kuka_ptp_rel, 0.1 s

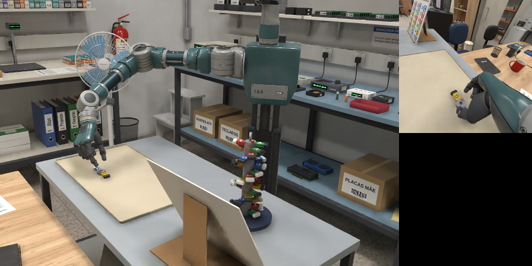R joints 84 96 -108 80 141 -41 -36, 427 -525 905, 2 41 -91, 100 -3 1, 23, tips 15 20 124, 15 74 125, 6 43 74, -10 40 66, -22 39 59. Torso joints 710. Base. Camera 1581 106 1457, -92 -22 -33, -24 97 2

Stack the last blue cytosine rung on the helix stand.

PTP_REL {A1 -0.32, A2 -0.43, A3 -0.76, A4 -0.30, A5 1.23, A6 0.71, A7 -1.16}
GRIP(19.7)
SET_thumb({thumb_x -0.1, thumb_y 3.6, thumb_z -0.5})
SET_index({index_x 0.6, index_y -3.9, index_z -0.5})
